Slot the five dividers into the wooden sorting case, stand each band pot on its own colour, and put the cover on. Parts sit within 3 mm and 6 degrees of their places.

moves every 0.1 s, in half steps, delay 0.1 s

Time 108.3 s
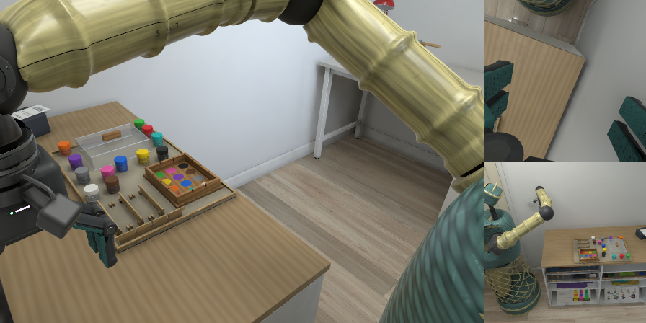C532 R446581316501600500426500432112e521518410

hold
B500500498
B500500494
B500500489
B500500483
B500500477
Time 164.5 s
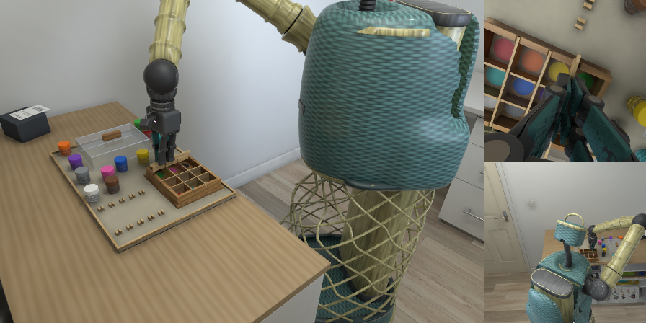C532 R444636472495600495431500573002e461511572

hold
R501500501
hold
R500500500
hold
R500506500
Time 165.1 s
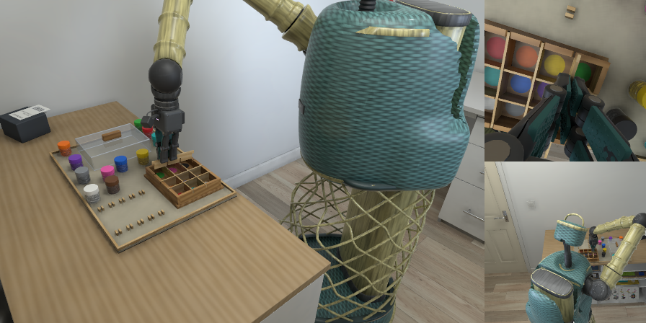C532 R445636474494600495437500578002e463508573

R501510501
R503512500
R501510499
R500510500
R500512500
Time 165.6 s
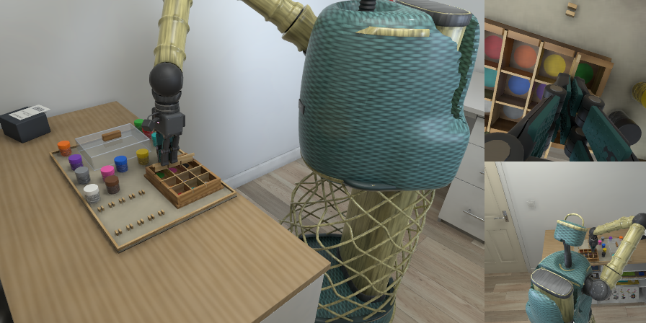C532 R445639474493600495437500577002e462509573

R500512500
R501510501
R504508502
R504508502501500499500
R500510500502500496500
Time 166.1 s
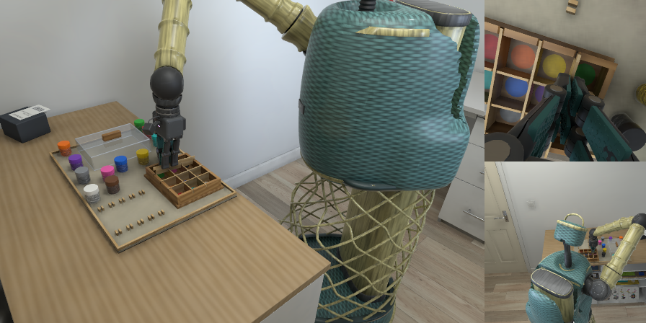C532 R445641474494600495437500577002e462510572

R499512499503500495500
R499510499504500496500
R499510499504500496500
R497512497505500493500
R496512498
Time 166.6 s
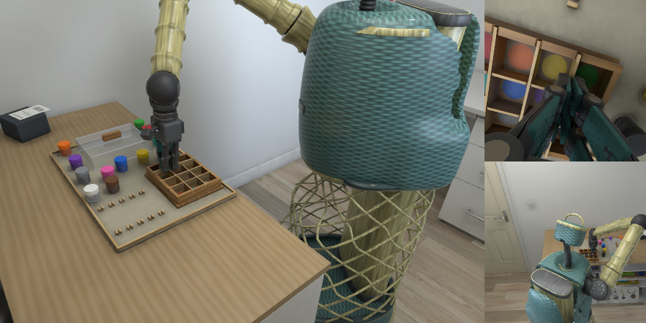C532 R445644474498600499437500578002e460513570

R499512499503500497500
R499508499
R501502499
hold
hold
R500502500499500501510
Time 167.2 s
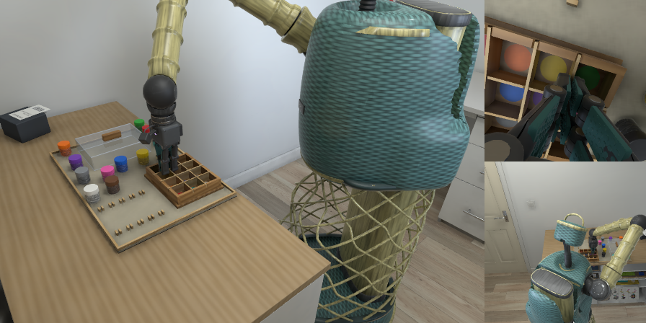C532 R445646474500600501437500578002e458515569

R500502500500500500507
hold
hold
R501492499
R500480500
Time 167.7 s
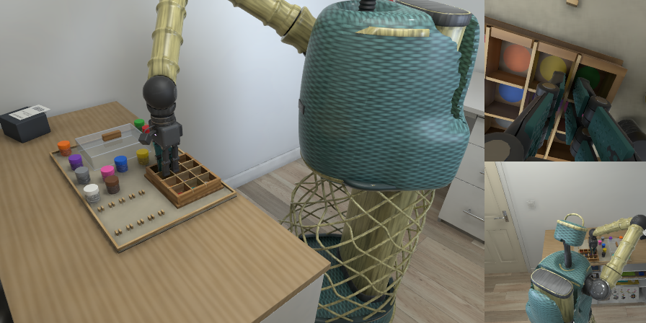C532 R445646474500600501437500578013e458516569

R494462503
R484446506
R461448513500500500538
R429470526500502500500
R409492530
